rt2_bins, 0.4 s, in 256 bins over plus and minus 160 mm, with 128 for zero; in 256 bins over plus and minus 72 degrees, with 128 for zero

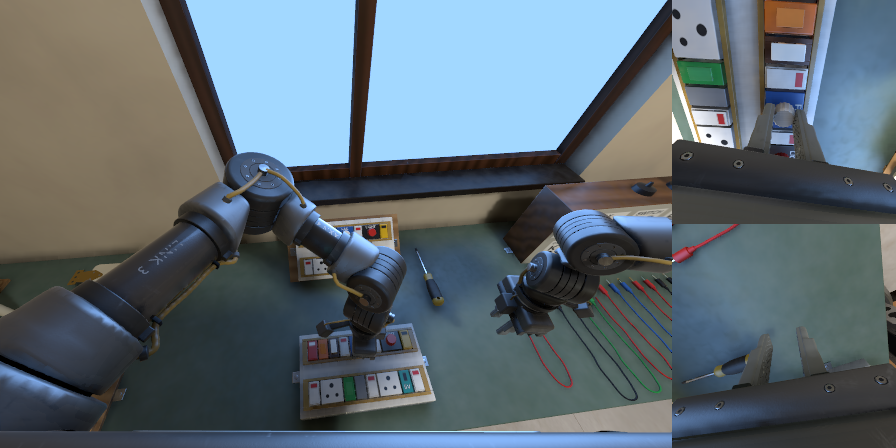R 344 -385 123, 0 0 -100, -100 7 0, 30. L 314 -58 70, 0 0 -100, 100 -6 0, 23. Base. Head 0 48. Camera 128 1 705, 67 0 -74, 0 -100 0

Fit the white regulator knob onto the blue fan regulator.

0 128 128 128 128 128 128 186 128 128 124 128 128 128 225 128 128 128 128 128
